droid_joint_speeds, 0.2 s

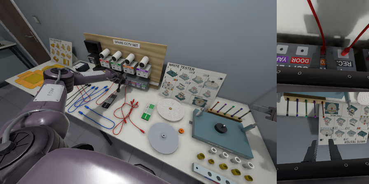R joints 43 95 -36 118 -42 -4 101, 552 -361 316, 76 20 -61, -26 97 0, 26. L joints 82 52 -110 66 -25 -6 106, 701 402 70, 64 0 -77, 0 100 0, 10. Torso joints 747. Base. Head 24 46. Camera 124 32 659, 63 28 -72, 41 -91 0

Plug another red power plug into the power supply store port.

[0.00, 0.04, -0.01, 0.03, 0.03, 0.01, 0.02, 0.76, 0.03, 0.12, 0.00, 0.20, -0.11, -0.05, -0.02, 0.77, 0.000, 0.001, 0.000, -0.01, 0.00, 0.00]
